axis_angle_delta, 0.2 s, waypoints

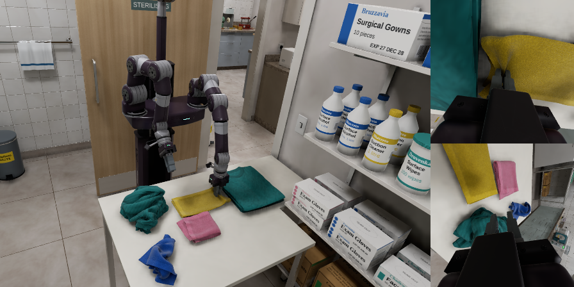R 414 -127 996, 70 0 -71, 71 0 70, 22. L 483 112 822, -1 0 -100, 1 -100 0, 8. Base. Camera 1498 -624 1815, -73 49 -48, 51 86 10

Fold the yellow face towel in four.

right position: 0.0 0.0 0.0
left position: 0.0 -0.4 1.7; rotation: -0.51 0.35 -0.79 0.4; gripper: 0.6
base: 0.0 0.0 0.0
